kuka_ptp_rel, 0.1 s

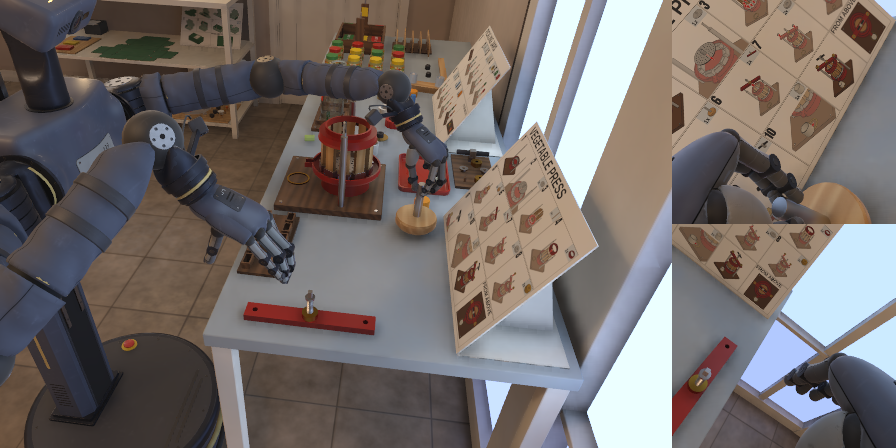R joints 98 61 -63 120 78 -98 55, 479 -247 202, 0 0 -100, 100 0 0, 96, tips 15 -12 123, 21 106 124, 4 106 125, -13 107 122, -28 104 102. L joints 100 21 -93 45 100 -60 -7, 754 153 115, 0 0 -100, -87 50 0, 10, tips 15 -33 125, 24 -56 126, 6 -60 126, -10 -40 58, -21 -40 53. Torso joints 580. Base. Camera 657 -798 689, -7 81 -59, 99 12 4

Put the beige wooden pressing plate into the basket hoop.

R: PTP_REL {A1 0.00, A2 -0.09, A3 -0.03, A4 -0.06, A5 -0.04, A6 -0.01, A7 0.01}
L: PTP_REL {A1 1.49, A2 -0.26, A3 0.95, A4 -1.04, A5 0.15, A6 -2.16, A7 -0.49}
L: GRIP(0.0)
